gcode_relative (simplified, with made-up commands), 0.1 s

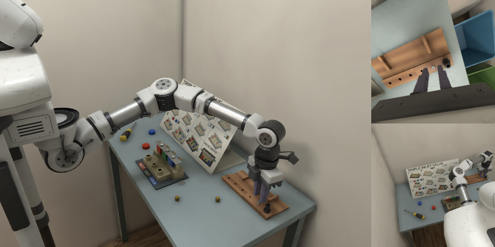R 747 -322 50, 1 -1 -100, -18 -98 1, 23. Base. Camera 208 -751 646, 46 75 -47, 86 -51 1

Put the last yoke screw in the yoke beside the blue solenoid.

G4 P0
